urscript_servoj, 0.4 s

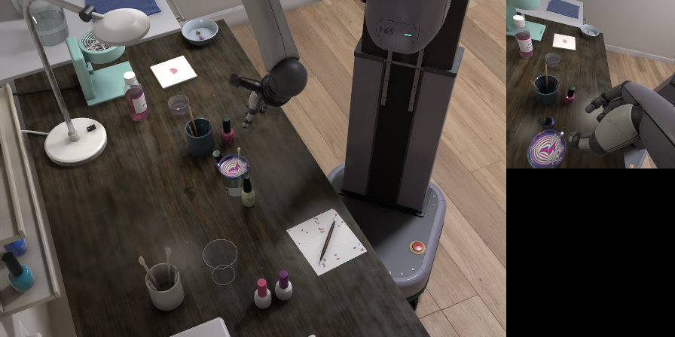R joints 142 27 20 122 119 75 47, 357 -246 194, 30 -38 -87, -94 -29 -20, 22, tips 13 15 104, 13 63 105, 6 37 62, -9 34 55. Torso joints 772. Camera 1202 167 1120, -59 -28 -76, -38 92 -5
servoj([2.4716, 0.4757, 0.3431, 2.1376, 2.0738, 1.3147, 0.8200])
rq_move(186)
set_thumb([0.013, 0.015, 0.104])
set_index([0.013, 0.063, 0.105])
set_middle([0.006, 0.037, 0.062])
set_ring([-0.009, 0.034, 0.055])
set_torso([0.772])

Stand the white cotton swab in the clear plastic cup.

halt
